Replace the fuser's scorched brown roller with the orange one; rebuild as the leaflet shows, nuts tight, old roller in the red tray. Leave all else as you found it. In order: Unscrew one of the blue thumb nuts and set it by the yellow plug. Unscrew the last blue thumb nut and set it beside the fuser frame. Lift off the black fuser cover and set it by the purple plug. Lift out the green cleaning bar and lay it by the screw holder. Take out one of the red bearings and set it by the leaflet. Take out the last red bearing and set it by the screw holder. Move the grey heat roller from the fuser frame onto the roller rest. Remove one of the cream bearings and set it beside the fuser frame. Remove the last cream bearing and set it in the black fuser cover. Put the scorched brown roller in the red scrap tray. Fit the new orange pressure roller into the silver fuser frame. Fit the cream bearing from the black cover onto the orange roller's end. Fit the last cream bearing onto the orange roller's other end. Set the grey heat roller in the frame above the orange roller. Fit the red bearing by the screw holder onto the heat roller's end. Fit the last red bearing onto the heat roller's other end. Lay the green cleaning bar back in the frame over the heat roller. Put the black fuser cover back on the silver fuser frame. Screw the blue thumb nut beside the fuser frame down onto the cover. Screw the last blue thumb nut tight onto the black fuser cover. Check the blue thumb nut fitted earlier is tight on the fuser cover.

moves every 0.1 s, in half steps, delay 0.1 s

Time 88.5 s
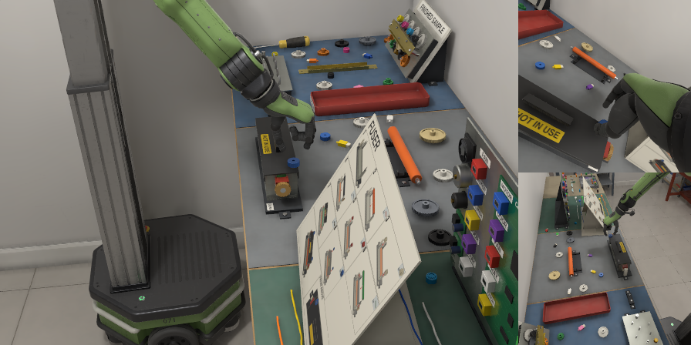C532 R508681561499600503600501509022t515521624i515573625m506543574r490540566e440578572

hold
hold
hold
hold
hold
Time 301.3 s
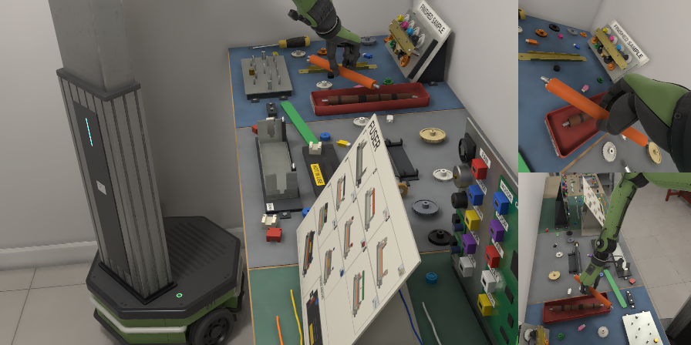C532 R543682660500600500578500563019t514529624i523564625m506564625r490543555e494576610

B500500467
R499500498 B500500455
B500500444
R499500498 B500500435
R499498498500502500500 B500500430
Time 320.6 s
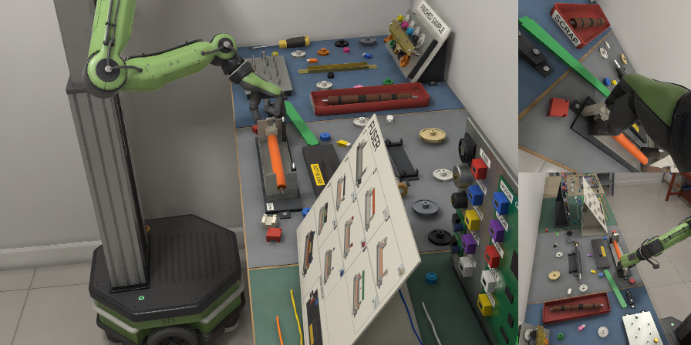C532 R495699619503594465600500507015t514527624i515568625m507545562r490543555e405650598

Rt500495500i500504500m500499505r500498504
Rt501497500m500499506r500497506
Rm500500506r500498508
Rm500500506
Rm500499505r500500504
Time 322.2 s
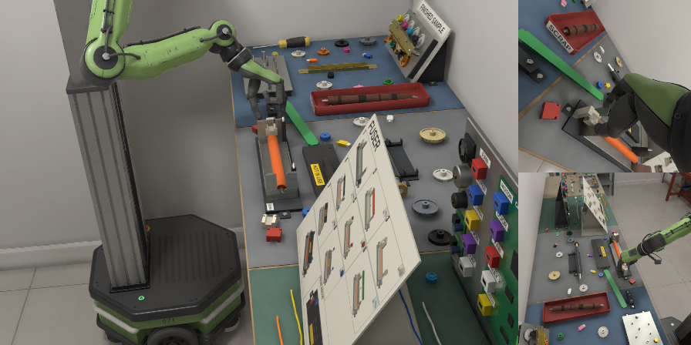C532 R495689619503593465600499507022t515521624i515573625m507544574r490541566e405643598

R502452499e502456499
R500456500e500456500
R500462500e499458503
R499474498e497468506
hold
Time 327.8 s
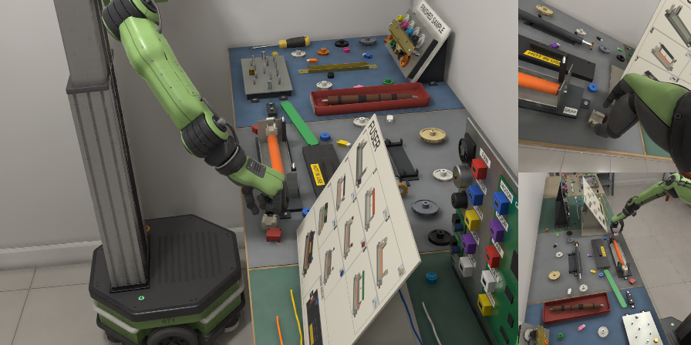C532 R493701532502599512598500482023t515521624i515573625m507544574r490541566e431608571

R500534500e500534500
R502528499e500528500
hold
hold
hold
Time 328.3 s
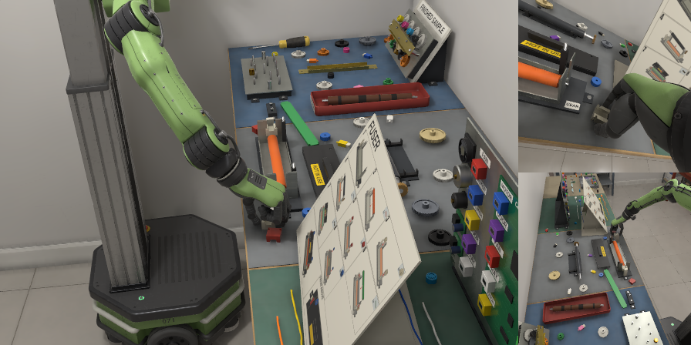C532 R493707532502599512598500482023t515521624i515573625m507544574r490541566e431615571

hold
hold
Rt500504500i500495500
hold
Rt500504500i500495500
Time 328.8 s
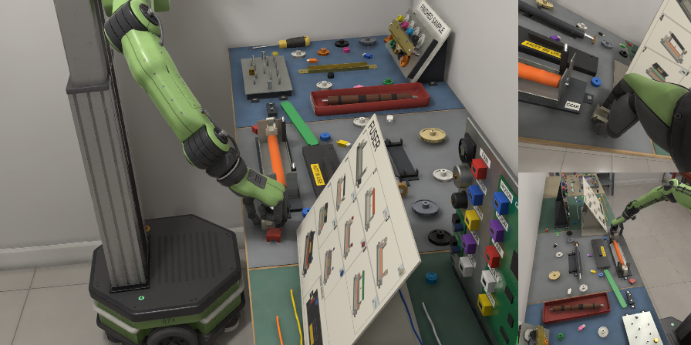C532 R493707532502599512598500482020t515522624i515571625m507544574r490541566e431615571

Rt500503500i500495500
Rt500503500i500495500
Rt500503500
Rt500501500
Rt500506499i501493498m500500499r500500499
Rt501511497i502487496m500500497r500500497
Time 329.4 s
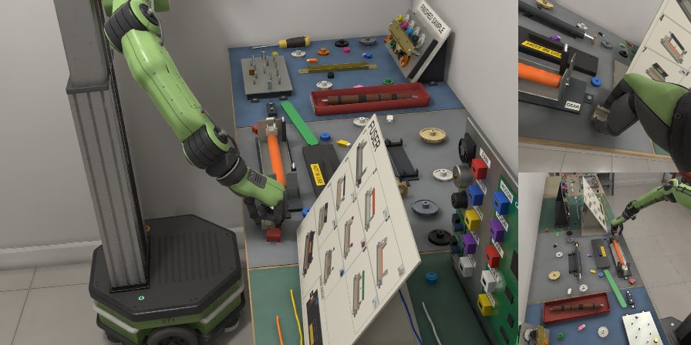C532 R493707532502599512598500482014t515525624i515566626m507544574r490541566e431615571

Rt501514496i502486495
Rt501515496i502486496m500500497r500500497
Rm500500497r500500497
Rm500500497
Rm500500497r500500497
hold
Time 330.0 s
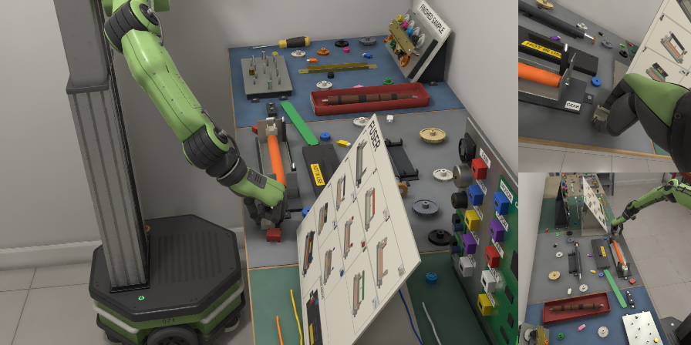C532 R493707532502599512598500482013t515526624i515564625m507544569r490541561e431615571

R500498500m500500497r500501497
R500490500e500490500
R500474500m500500497r500501498e500474500
R498458501e502460499
R499448503m500501498r500501498e503452501
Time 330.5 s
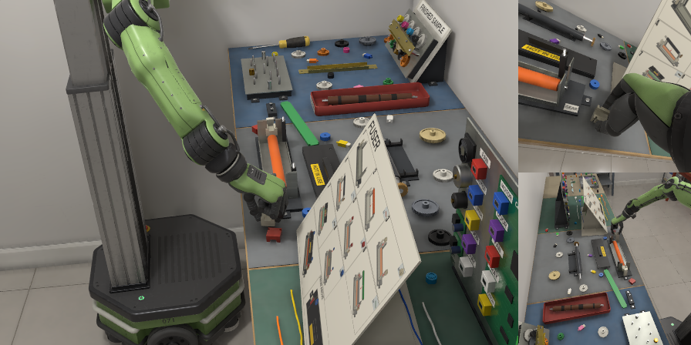C532 R493703531502599512598500482013t515526624i515564625m507544565r490542557e431612571

R499444503e504452500
R499450503e503454501
R497454504e500456500
R497452504e500456500
R497456504e500456500
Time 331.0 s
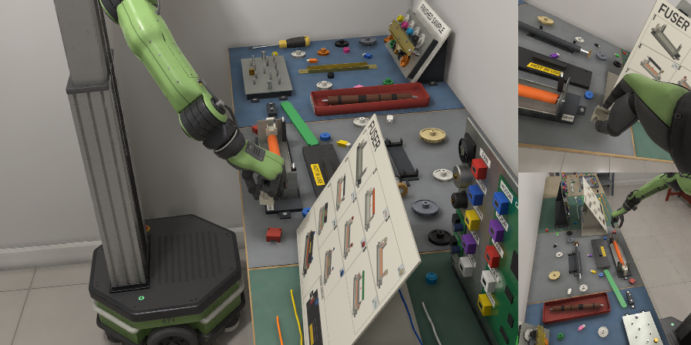C532 R493690531502599513598500482013t515526624i515564625m507545563r490543556e431599571

R499470503e496464500
R499486503e496482500
hold
hold
R511504521500492500500
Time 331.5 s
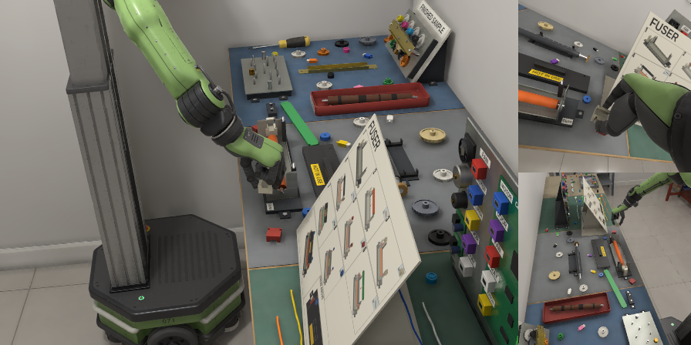C532 R493684532502599512598500482013t515526624i515564625m507545563r490543556e431592571

R520504546501484502500
R525504559501478502500
R526506561500476500500
R521506552499480498500
R517504541499486498500
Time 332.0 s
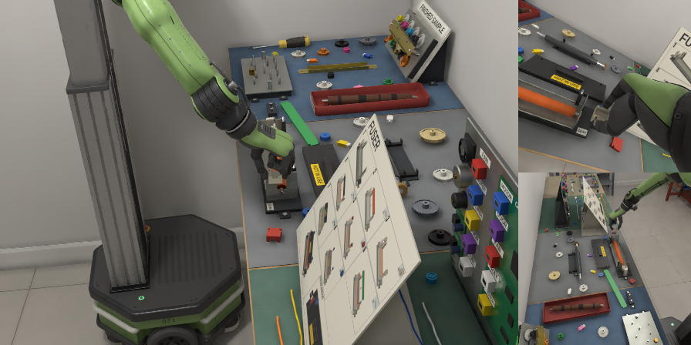C532 R498686545500599512600501499013t515526624i515564625m507545563r490543556e433590571

R513502529500492500500
R509500520500494500500
R504500512
hold
hold
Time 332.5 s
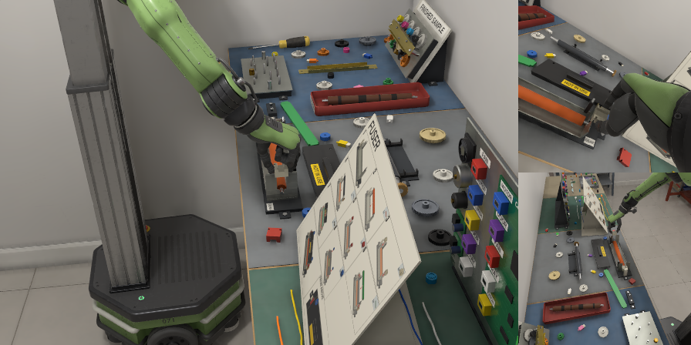C532 R501687550499599512600500505013t515526624i515564625m507545563r490543556e435589571

hold
R500502500
R500510500e500510500
R500514500e500514500
R500510500
hold
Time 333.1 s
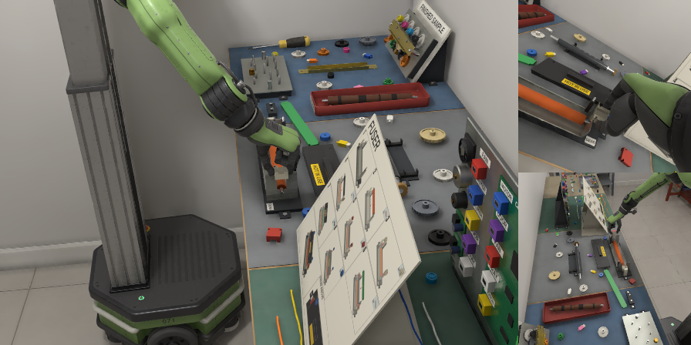C532 R501689550499599512600500505013t515527624i515564625m507545563r490543556e435591571

hold
hold
R500502500
R500514500e500514500
R500530500e500530500
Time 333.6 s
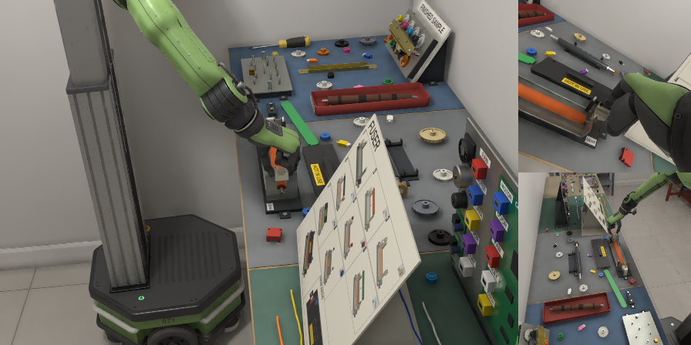C532 R501689550499599512600500505013t515527624i515564625m507545563r490543556e435592571

R500540500e500540500
R502540499e500542500
R500532500e500532500
R500516500
R500502500
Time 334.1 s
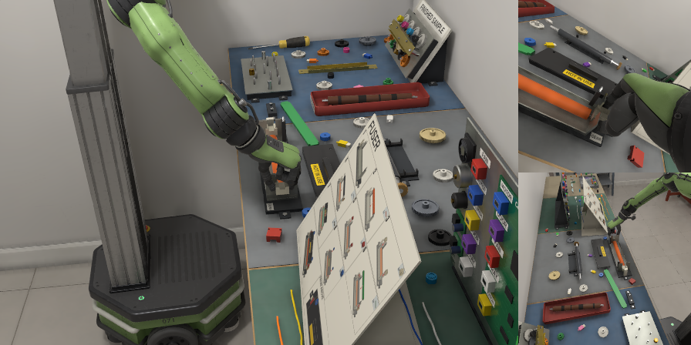C532 R501698550499599512600500505013t515527624i515564625m507545563r490543556e435601571

hold
hold
hold
R500500500
hold
hold
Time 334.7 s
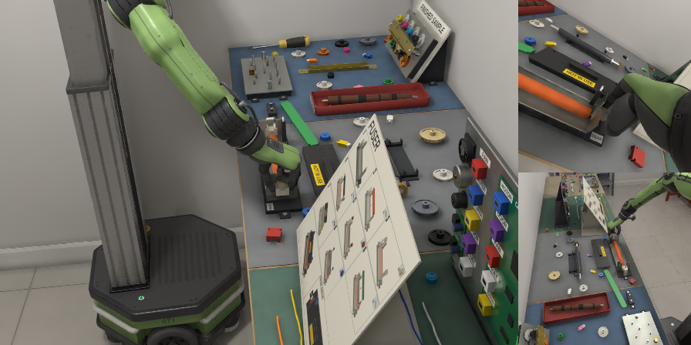C532 R501699550499599512600500505013t515527624i515564625m507545563r490543556e435601571

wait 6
Rt501507498i501493498
Rt500501500i500499500
Rt500499500i500502500
Rt500498500i500503500
Rt500497500i500504500
Rt500495500i500506500m500499503r500499503
Rt500496500m500499506r500499505
Rt500498500r500497506
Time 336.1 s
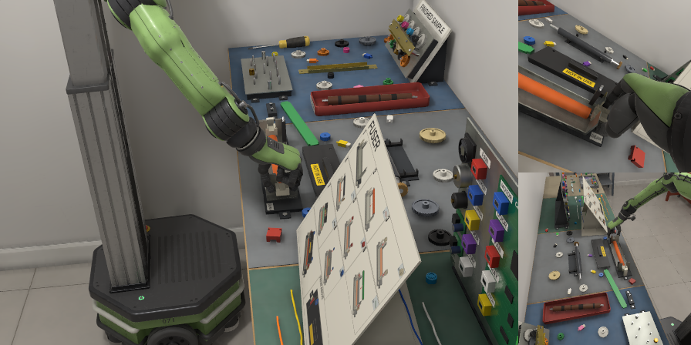C532 R501699550499599512600500505021t515521624i515570625m507544565r490542557e435601571

Rm499500506r500498506
Ri500501500m499500505r500499505
Rm499500504
Rm500500502r500501502
Rm500500502
Rr500500501
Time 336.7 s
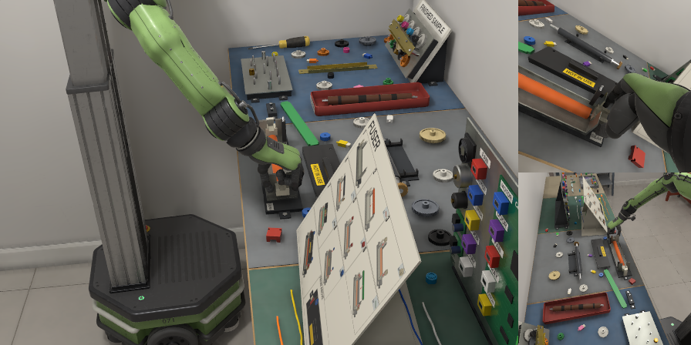C532 R501699550499599512600500505023t515520624i515573625m506544573r490540565e435601571

Rm500500501
R500494500
R500482500e500484500
R501470502e500470500
R499466503e500466500
R499476503e500476500
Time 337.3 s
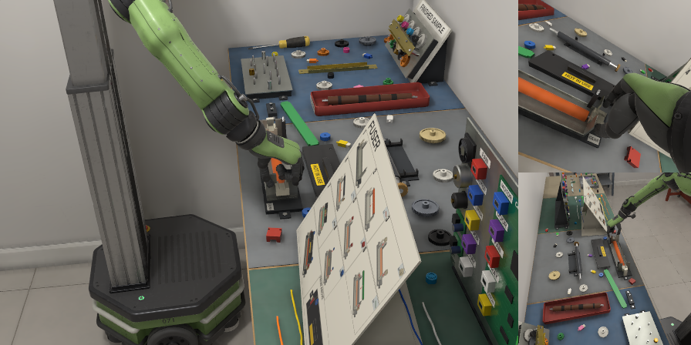C532 R501693550499599512600500505023t515520624i515573625m506543574r490540566e435596571

R498490501
hold
hold
hold
hold
Ri500501500
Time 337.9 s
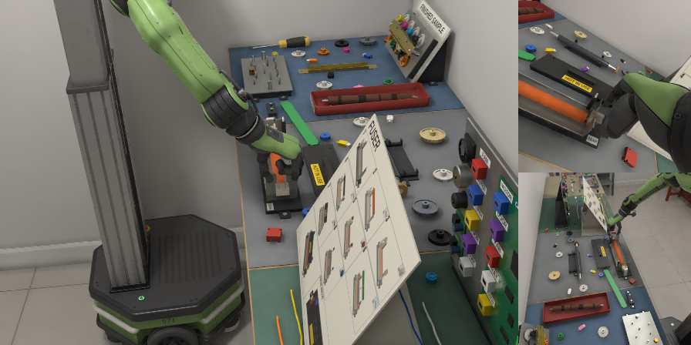C532 R501692550499599512600500505023t515520624i515573625m506543574r490540566e435595571

Rt500495502i501507502m500500508
Rt500483502i502516502m499510530
Rt500474500i505526500m499538547
Rt500474497i507524497m500559541
Rt500482497i506516497m501546522
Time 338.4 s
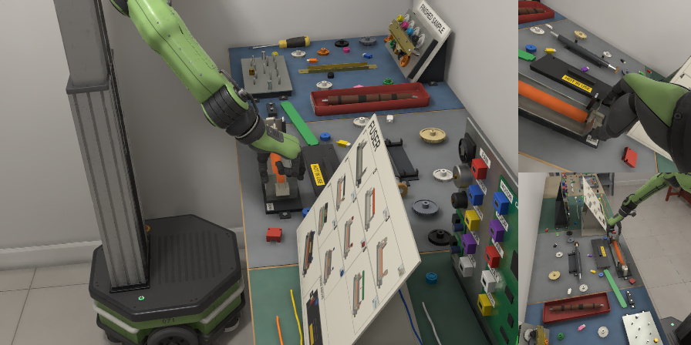C532 R501692550499599512600500505050t515506626i517590628m505552604r490540566e435595571

Rm501528503
Rm501512499
hold
hold
R504470498511492503500t500506501i501491501m500491500
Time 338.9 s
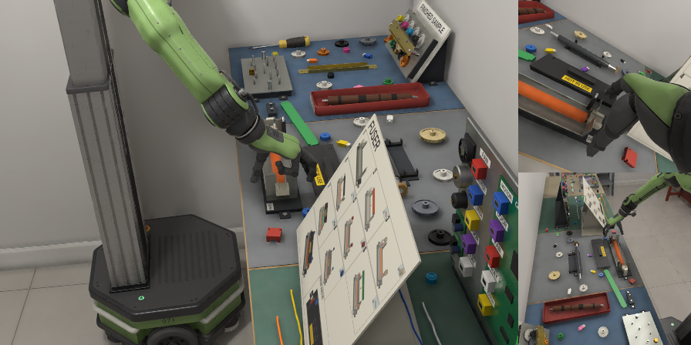C532 R501692550499599512600500505096t515488623i523606624m506605625r490540566e435595571

R505436497522486506500t500512501i501486501m500487500
R512414498525482509500t500515501i500486500m500487500
R518404504525482509500t500513500i500489500m500487500
R528400510523484508500t500513500i500488500m500488500
R537402518519486506500t500513500i500487500m500488500
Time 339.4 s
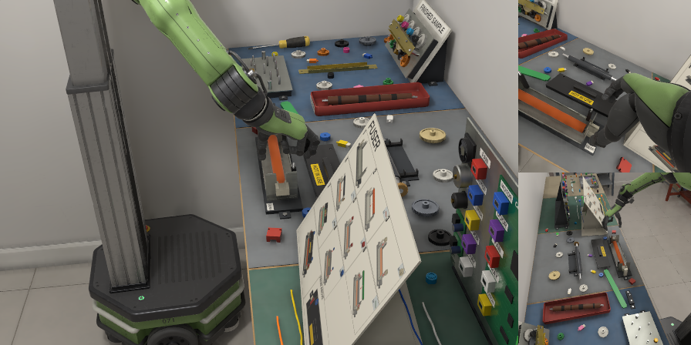C532 R503675550491596528598504517073t515503624i524589625m506591625r490540566e442589572

R549410528512490505500t500513500i500488500m500488500
R558420537507492505500t500511500i500495500m500490500
R570434546501496502500t500503500i500495500m500495500
R581452554495500498500t500502500m500497500
R586470558488502495500i500499500m500499500
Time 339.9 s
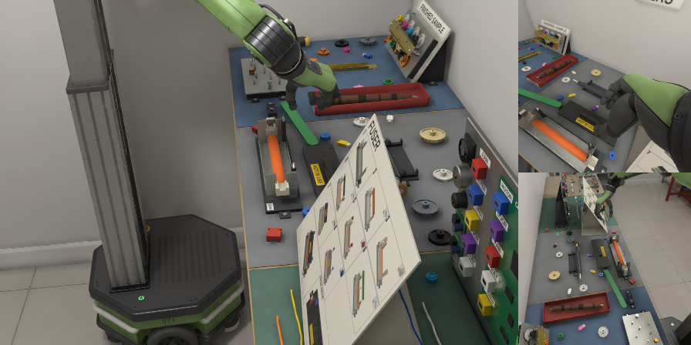C532 R517652559484592536596506526041t515519624i524575625m506574625r490540566e453579576

R587484560485506492500t501506499i500497499m500497499r500500499
R588492562481510490500t500501500i500499500m500499500r499500500
R587496564477512487500t500506499i500496499m500497499r500500499
R587498564475512488500t500499501i500501501m500501501r500500501
R585496565475514491500
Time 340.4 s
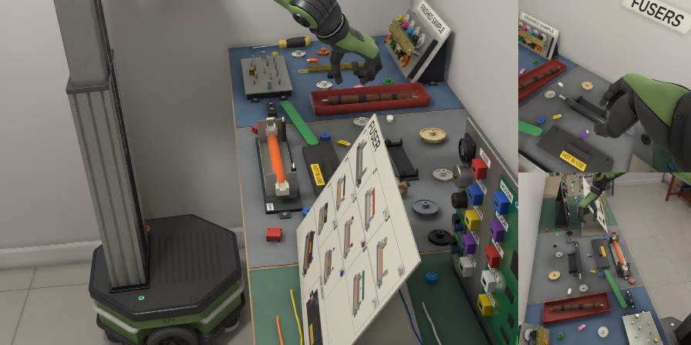C532 R542648575492597522598503520035t515522624i524572625m506572625r490540566e464568583

R579498557475514495500
R569498547478512498500t500499500
R540500528488506499500
hold
hold
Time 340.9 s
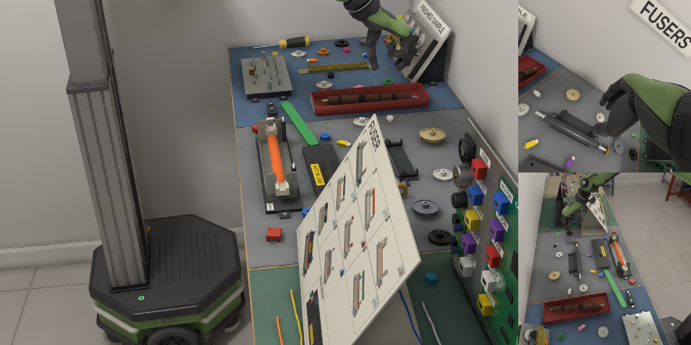C532 R561648588497600503600503509037t515521625i524573626m506572625r490540566e479560598

hold
hold
hold
R502500504
hold
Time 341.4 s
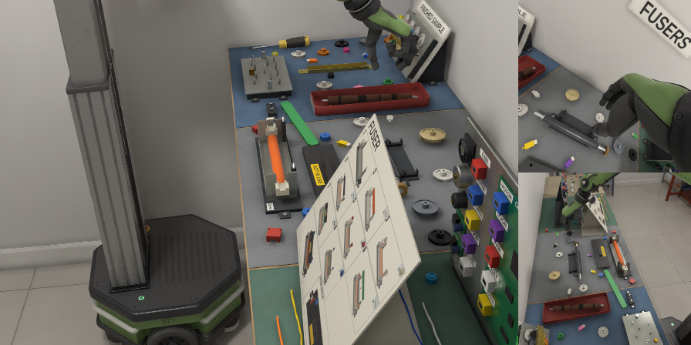C532 R561647587497600503600502509037t515521624i524573626m506572625r490540566e479560598

hold
hold
R501500502
hold
R501502502
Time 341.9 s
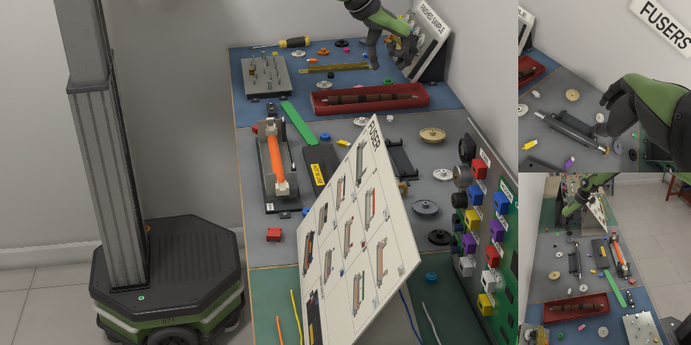C532 R561647587497600503600502509037t515521624i524573626m506572625r490540566e479560598

R500510500
R500520500e500522500
R500532500e500532500
R500542500e500542500
R502548499e503544501
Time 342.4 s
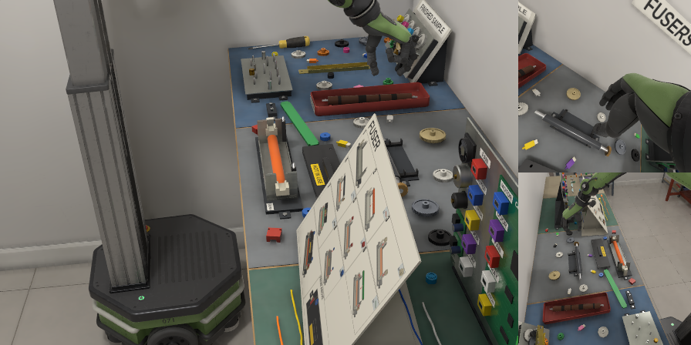C532 R560652588497600504600502509037t515521624i524573626m506572625r490540566e479565598

R502556499e504548503
R501552502e504546503
R501546502e501544502
R502542499e500544500
R502546499e501544502
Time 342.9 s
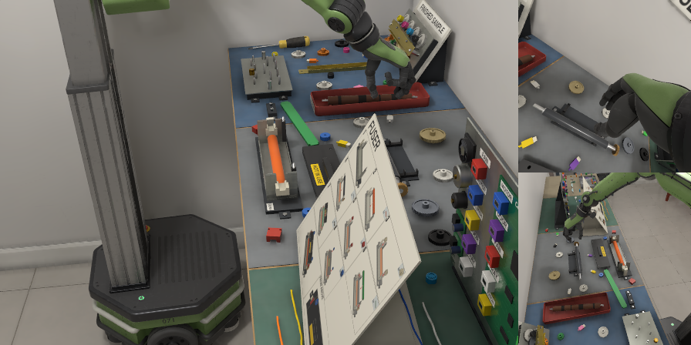C532 R560666588497600503600503509037t515521624i524573626m506572625r490540566e479578598

R502546499e500544500
R501546502e500544500
R501546502e500544500
R502546499e500544500
R502546499e501544502
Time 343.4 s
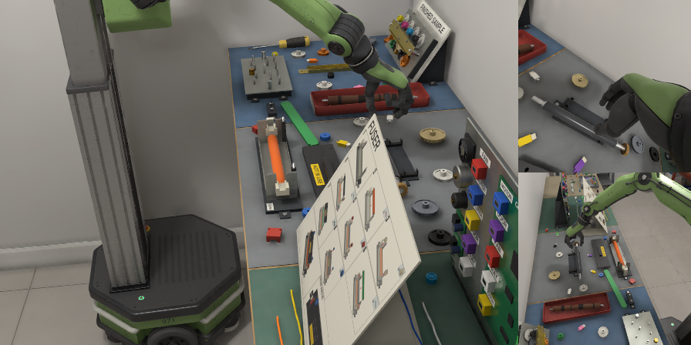C532 R560678588497600503600503509037t515521624i524573626m506572625r490540566e479590598

R502546499e500544500
R500544500e500544500
R500546500e500544500
R501546502e500544500
R503542501e500542500
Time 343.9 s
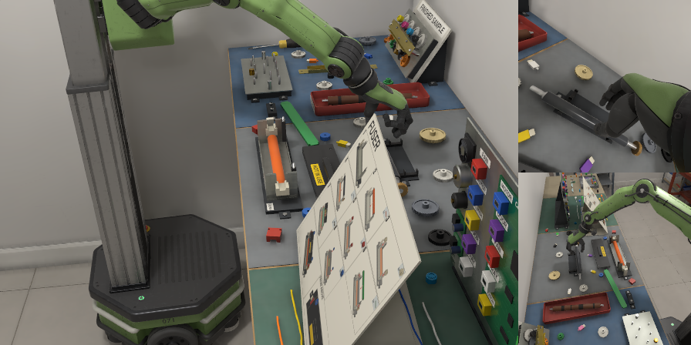C532 R560690588497600503600503509037t515521624i524573626m506572625r490540566e479603598

R502534499e497540499
R502524499e497530499
R500512500
hold
hold
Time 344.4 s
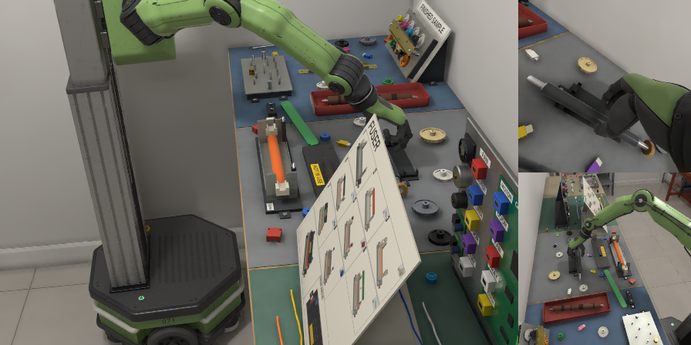C532 R561699587497600504600502509037t515521624i524573626m506572625r490540566e479612598

R500514504496502500500
R503528505494502501500
R502530504494502501500
R501522502496502502500
R501512502498502501500
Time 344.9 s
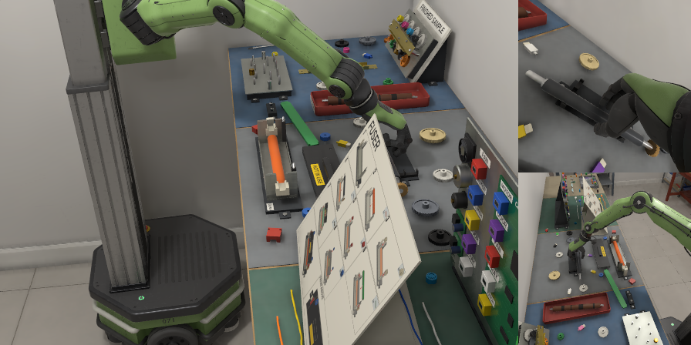C532 R561703588497600500600504508037t515521624i524573626m506572625r490540566e481613600

hold
hold
Rt500505500i500494500m500495500
Ri500493500
Rt500505500i500493500m500495500
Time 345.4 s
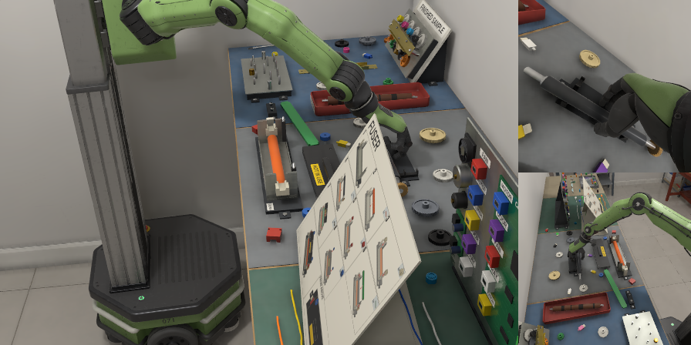C532 R561704588496600499600504507032t515523625i524570626m506570626r490540566e482613600

Rt500505500i500494500m500495500
Rt500504500m500495500
Rt500505500
Rt500504499i499496499m500498499r500500499
Rt501510497i499493498m500497498r500500497
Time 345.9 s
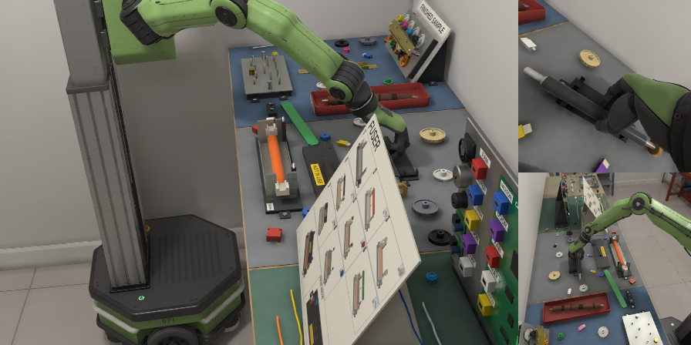C532 R561704588496600499600504507022t515527625i524564626m506565626r490540566e482613600

Rt501514496i499491497m500495497
Rr500500497
Rt501514496i499490497m499493498r500500497
Rr500500497
Rr500500497
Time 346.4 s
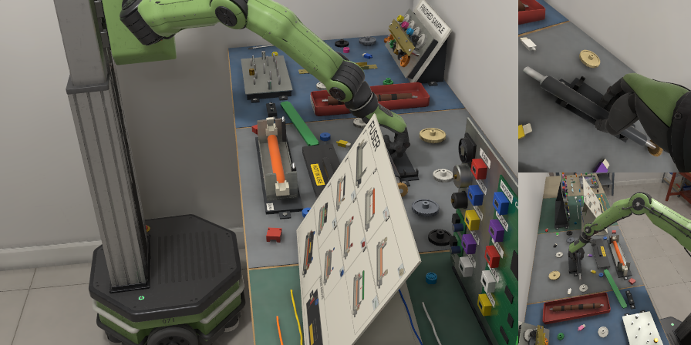C532 R561704588496600499600504507020t515528624i524563626m506564625r490540562e482613600

Rr500500497
hold
R497500499t501515496r500501497
hold
hold
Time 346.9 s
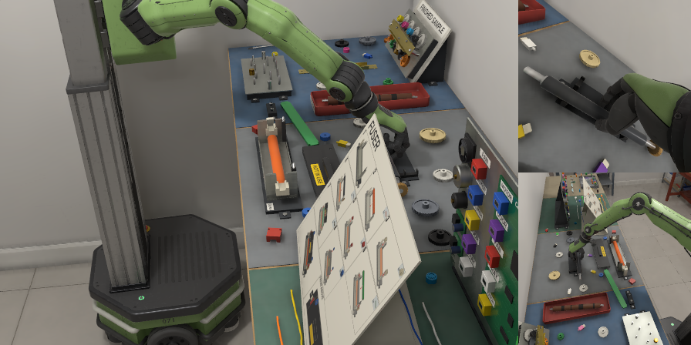C532 R561704588496600499600504507020t515529624i524563626m506564625r490541558e482613600

Rt501514496i498490497r500501499
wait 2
R499498498r500501499
R499492498e500494500
R498482501e500484500
R498472501e500474500
R500464500e500466500
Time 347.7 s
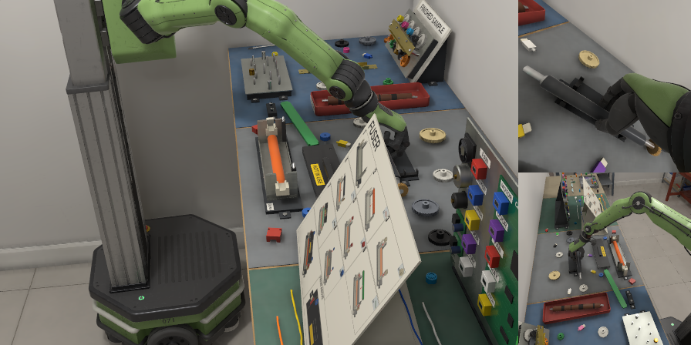C532 R561702588496600499600504507020t515528624i524563626m506564625r490543555e481610600

R500458500e500460500
R501452502e500456500
R499444503e497452499
R498444501e496452497
R498448501498500501500e497454499
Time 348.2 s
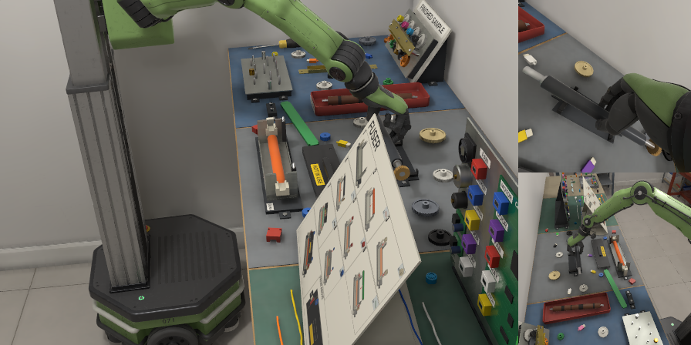C532 R561691588497600500600504507020t515528624i524563626m506564625r490543555e481601599

R498454501e500456500
R498454501e500456500
R498452501e500456500
R498452501e500456500
R498452501e500456500
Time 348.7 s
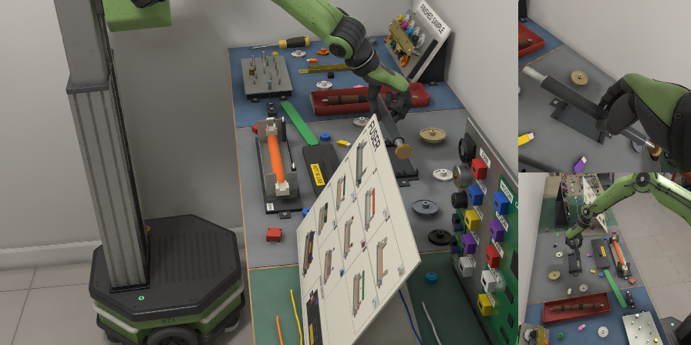C532 R561678588496600500600504508020t515528624i524563626m506564625r490543555e481588599

R499454503e500456500
R499452503e500456500
R498454501e500456500
R498452501e500456500
R498452501e500456500
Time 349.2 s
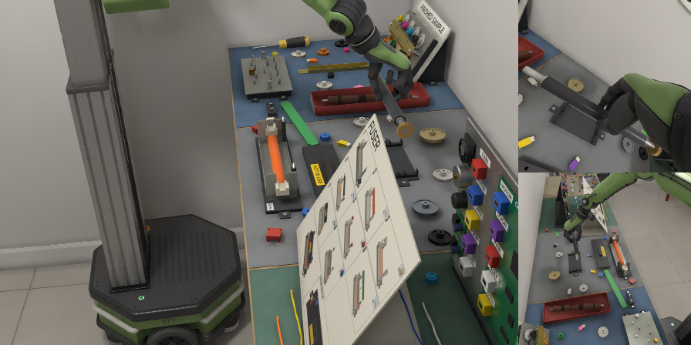C532 R561666588496600500600504508020t515528624i524563626m506564625r490543555e481576599

R498454501e500456500
R498452501e499456498
R498452501e500456500
R498452501e500456500
R498454501e500456500
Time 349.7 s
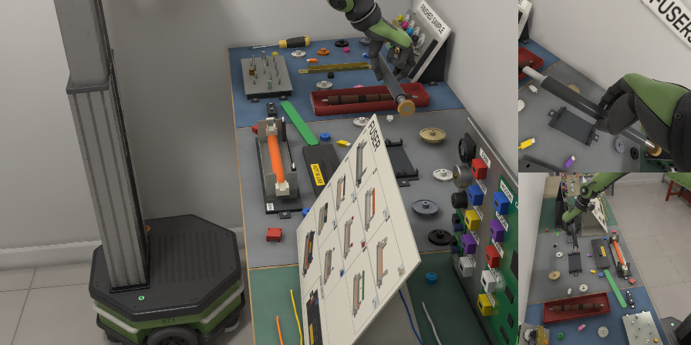C532 R561653588496600500600504508020t515528624i524563626m506564625r490543555e481563599

R498452501e500456500
R499452503e500456500
R499452503e500456500
R498454501e500456500
R498458501e500458500
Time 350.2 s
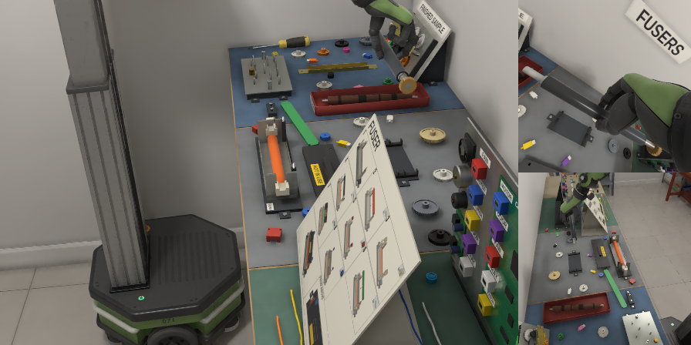C532 R561641588496600500600504508020t515528624i524563626m506564625r490543555e481550599

R498464501e504460503
R498474501e504470503
R500484500e501484502
R500492500
R502496499
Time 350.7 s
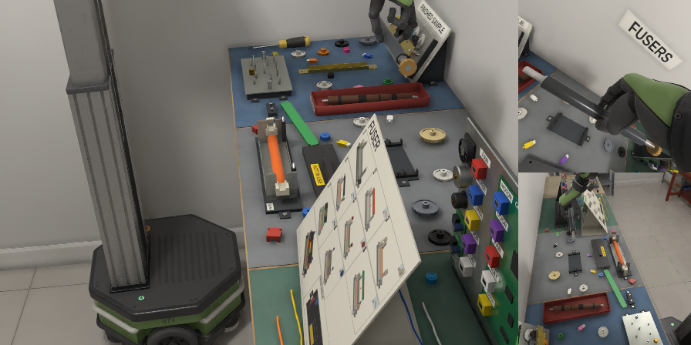C532 R561632588496600499600504507020t515528624i524563626m506564625r490543555e481541600

hold
R501498502
hold
R498500501
R481512499502500499500
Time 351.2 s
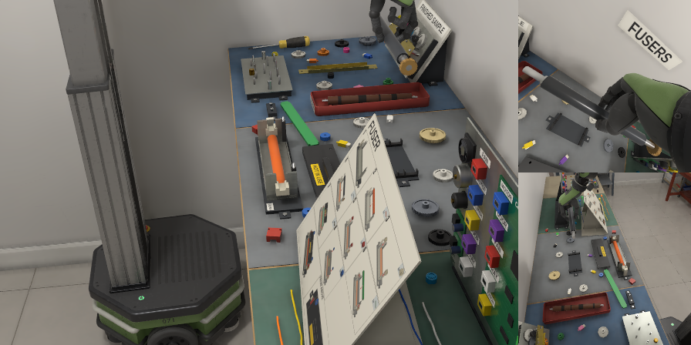C532 R561632588496600499600504507020t515528624i524563626m506564625r490543555e481541600

R460530497504498498500
R440546494504498498500
R427558492505498497500
R421564493504498495500
R421562493
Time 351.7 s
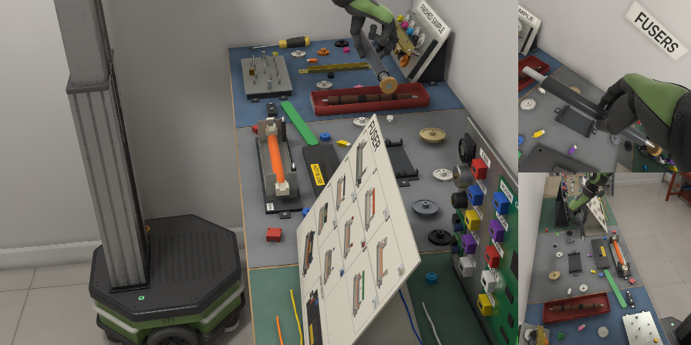C532 R549642587498600502600502509020t515528624i524563626m506564625r490543555e473545591

R420564495503500496500
R420564495
R420564495499500498500
R420564495497502499500
R422564495496502502500
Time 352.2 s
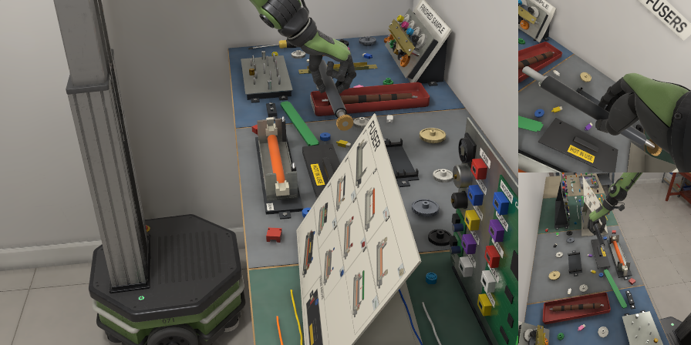C532 R528660585501600503600498509020t515528624i524563626m506564625r490543555e456557577

R420564495496502505500
R425560495497502504500
R427554496497502504500
R439544497498502501500
R455532497
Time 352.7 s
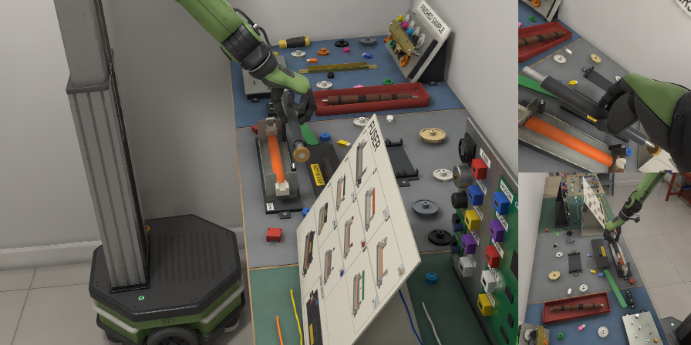C532 R506677583499600500600501507020t515528624i524563626m506564625r490543555e439570571

R470524498
R479518500500500500500
R488510499
hold
hold
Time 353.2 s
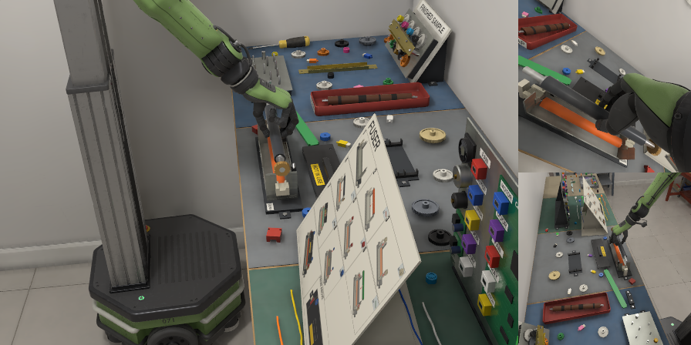C532 R498683583500600500600500506020t515528624i524563626m506564625r490543555e430577571

hold
R501506502e497510499
R501522502e497526499
R500536500e498538501
R502538499e500540500
